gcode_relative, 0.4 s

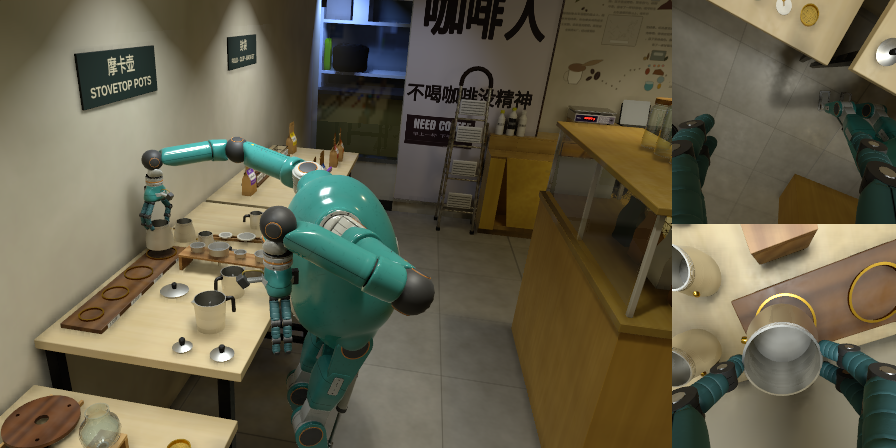R 552 -392 987, 0 1 -100, 61 79 1, 67, tips 0 -45 145, 12 39 146, -12 40 147. L 201 488 1110, 0 1 -100, 3 -100 -1, 126, tips 0 75 145, 12 -74 147, -12 -74 147. Base. Camera 289 1392 1734, -20 -90 -39, -98 20 5

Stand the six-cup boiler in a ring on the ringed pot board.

T1 G91 G1 X-2.8 Y7.8 Z-16.0 A0.0 B0.0 C0.0 S52.2
